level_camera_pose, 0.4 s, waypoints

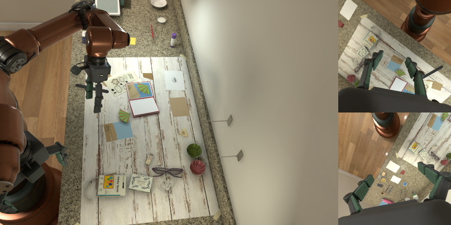R -238 711 242, 0 100 0, 61 0 79, 138. L -187 914 648, -11 95 -28, -49 19 85, 77. Camera 1197, 10 82 56, 99 -12 0
R440678310500600500561500579138 L453729412489595472451519585077

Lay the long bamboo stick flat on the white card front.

L457742414492592463422518560062
